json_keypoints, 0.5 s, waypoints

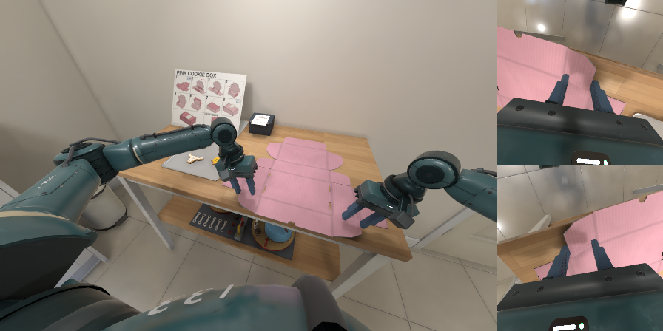R 442 -170 41, 1 27 -96, 1 96 27, 42. L 445 152 42, 0 -27 -96, 0 96 -27, 42. Base. Head 19 40. Camera 109 27 447, 73 24 -64, 32 -95 0
{"right": {"points": [440.8, -202.1, 156.9, 442.0, -200.4, 32.9, 442.8, -140.3, 49.5]}, "left": {"points": [445.5, 184.1, 157.2, 445.0, 181.3, 33.4, 444.8, 121.8, 50.1]}, "base": [0.0, 0.0, 0.000], "head": [0.324, 0.700]}

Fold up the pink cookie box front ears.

{"right": {"points": [439.6, -247.0, 159.8, 441.2, -214.5, 40.4, 442.0, -161.6, 70.2]}, "left": {"points": [444.8, 227.6, 160.0, 444.2, 194.3, 40.8, 443.9, 142.1, 70.6]}, "base": [0.0, 0.1, 0.000]}
